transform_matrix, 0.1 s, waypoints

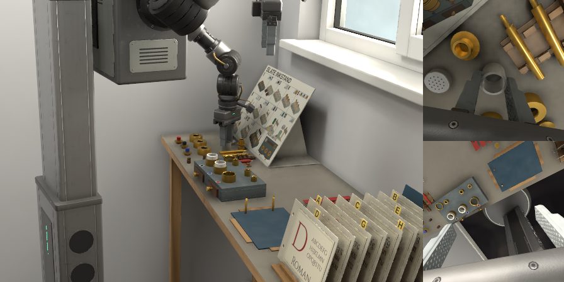R 381 -136 457, 0 0 -100, -45 -89 0, 110. L 554 355 36, 0 0 -100, -88 -47 0, 33. Base. Camera -502 -1456 701, 46 84 -30, 88 -47 3
right matrix: 0.891 -0.454 0.003 0.381 -0.454 -0.891 0.001 -0.136 0.002 -0.003 -1.000 0.457; gripper: 0.110
left matrix: 0.474 -0.881 -0.003 0.554 -0.881 -0.474 -0.003 0.355 0.002 0.004 -1.000 0.036; gripper: 0.033
base: 0.000 0.000 0.000

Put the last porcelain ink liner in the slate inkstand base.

right matrix: 0.891 -0.454 -0.002 0.381 -0.454 -0.891 0.003 -0.136 -0.003 -0.002 -1.000 0.457
left matrix: 0.474 -0.881 -0.001 0.545 -0.881 -0.474 -0.003 0.339 0.002 0.003 -1.000 0.076; gripper: 0.024
